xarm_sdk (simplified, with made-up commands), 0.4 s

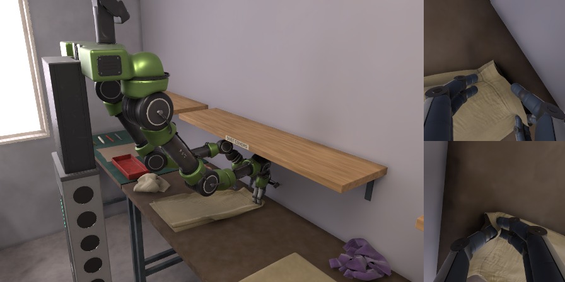R 675 -53 805, -7 6 -100, -88 -47 3, 0, tips 0 0 143, 12 12 144, -12 11 146. L 668 76 833, 16 1 -99, 75 -65 12, 56, tips 0 37 145, 12 -36 147, -12 -36 147. Base. Camera -244 -1159 1607, 48 81 -33, 86 -51 0
right.set_servo_cartesian([675.5, -52.9, 804.5, 178.2, 5.0, -61.9])
right.set_gripper_position(0)
right.move_thumb(0.0, 0.3, 142.6)
right.move_index(11.5, 11.9, 143.7)
right.move_middle(-11.5, 10.8, 146.3)
left.set_servo_cartesian([668.4, 76.3, 833.1, 173.3, -6.1, 49.5])
left.set_gripper_position(379)
left.move_thumb(0.0, 37.4, 145.4)
left.move_index(11.5, -36.1, 146.6)
left.move_middle(-11.5, -36.0, 146.8)
base.move(0.0, 0.0, 0.0)

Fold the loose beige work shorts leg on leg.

right.set_servo_cartesian([675.4, -52.8, 804.6, 178.2, 4.9, -61.9])
right.set_gripper_position(3)
right.move_thumb(0.0, 17.8, 131.2)
right.move_index(11.5, 1.9, 139.4)
right.move_middle(-11.5, -8.3, 137.5)
left.set_servo_cartesian([666.2, 84.1, 833.5, 175.2, -12.8, 32.9])
left.set_gripper_position(381)
left.move_thumb(0.0, 37.7, 145.3)
left.move_index(11.5, -36.3, 147.0)
left.move_middle(-11.5, -36.8, 146.2)
